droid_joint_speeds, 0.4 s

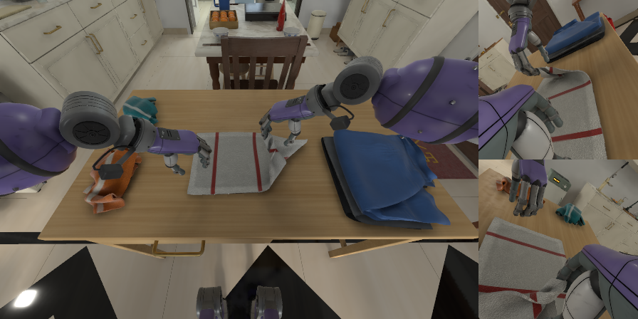R joints 107 54 -81 109 88 -51 -13, 508 -108 863, 2 3 -100, 43 90 3, 45, tips 15 17 124, 21 76 125, 4 77 126, -13 77 122. L joints 88 65 -66 129 78 -53 -6, 419 122 850, 3 -3 -100, -42 91 -4, 45, tips 14 -17 124, 21 -77 125, 4 -77 126, -12 -78 122. Torso joints 347. Base. Head 0 54. Camera 182 0 1216, 58 0 -81, 0 -100 0

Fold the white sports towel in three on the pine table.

[0.08, -0.76, 0.04, -0.77, 0.27, -0.29, -0.53, 0.52, 0.000, -0.003, 0.000, 0.000, 0.003, 0.000, 0.000, 0.000, 0.000, 0.000, 0.000, 0.000, 0.11, -0.16, 0.02, -0.27, 0.42, -0.24, -0.60, 0.51, 0.001, 0.003, 0.000, 0.000, -0.002, 0.000, 0.000, -0.003, 0.000, 0.000, 0.000, 0.000, -0.001, 0.000, 0.000, 0.000, 0.00, 0.00]
